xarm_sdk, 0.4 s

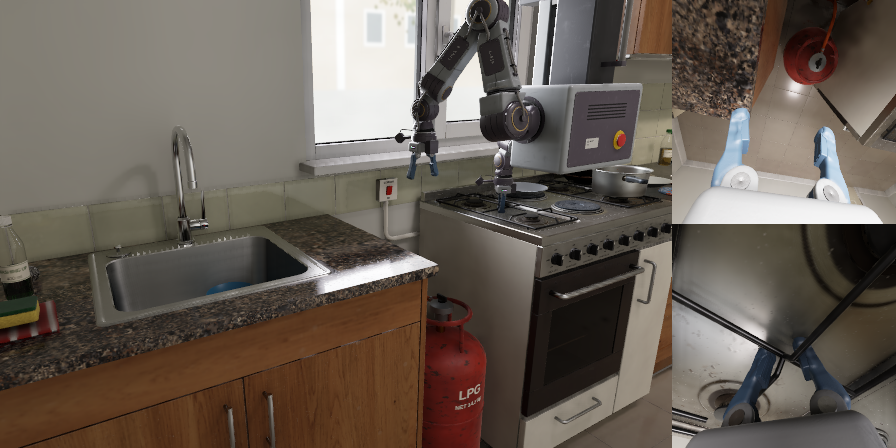R 393 -199 176, 0 0 -100, 77 -64 0, 20. L 254 296 378, 0 0 -100, 0 -100 0, 72. Base. Camera -777 1156 616, 84 -47 -28, -49 -87 -2
right.set_servo_cartesian([393.0, -199.5, 176.0, 180.0, -0.2, 50.0])
right.set_gripper_position(240)
left.set_servo_cartesian([253.7, 295.6, 378.4, -180.0, 0.0, 0.0])
left.set_gripper_position(850)
base.move(0.0, 0.0, 0.0)

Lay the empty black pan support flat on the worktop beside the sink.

right.set_servo_cartesian([388.5, -156.9, 228.0, 179.9, -0.3, 50.0])
right.set_gripper_position(6)
left.set_servo_cartesian([254.0, 295.2, 378.6, -180.0, 0.0, 0.0])
